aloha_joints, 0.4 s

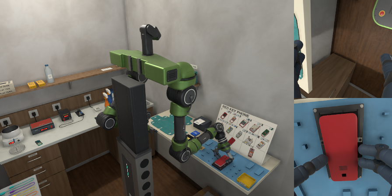R joints -2 -7 106 -42 -97 -97, 417 -284 930, -1 -2 -100, -4 100 -2, 45, tips 0 -32 129, 12 31 131, -12 30 130. L joints 8 -56 137 0 -94 0, 160 232 951, 45 6 -89, -88 -13 -45, 126, tips 0 75 145, 12 -74 147, -12 -74 147. Torso joints 771. Base. Camera -588 -930 1931, 49 77 -41, 83 -56 -6
[0.136, -0.978, 2.392, 0.001, -1.643, 0.006, 1.00, 0.000, 0.075, 0.145, 0.012, -0.074, 0.147, -0.012, -0.074, 0.147, -0.037, -0.117, 1.843, -0.727, -1.697, -1.685, 0.36, 0.000, -0.032, 0.129, 0.012, 0.031, 0.131, -0.012, 0.030, 0.130, 0.771, 0.000, 0.000, 0.000]

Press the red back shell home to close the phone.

[0.131, -0.978, 2.392, 0.001, -1.643, 0.010, 1.00, 0.000, 0.075, 0.145, 0.012, -0.074, 0.147, -0.012, -0.074, 0.147, -0.031, -0.119, 1.868, -0.725, -1.709, -1.704, 0.19, 0.000, -0.023, 0.130, 0.012, 0.022, 0.131, -0.012, 0.022, 0.130, 0.771, 0.000, 0.000, 0.000]
